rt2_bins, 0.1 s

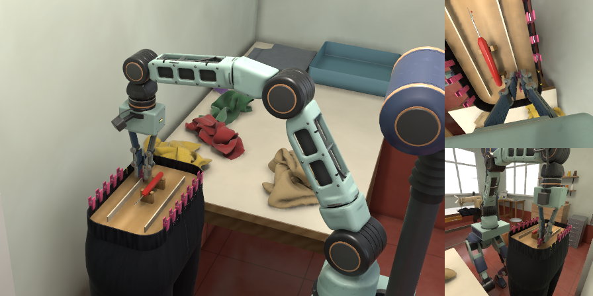R 579 -63 1009, 0 -1 -100, 100 3 0, 11. Base. Camera -48 1117 1868, 29 -81 -51, -93 -37 6

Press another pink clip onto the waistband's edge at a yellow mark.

0 129 128 134 128 128 128 255 128 128 128
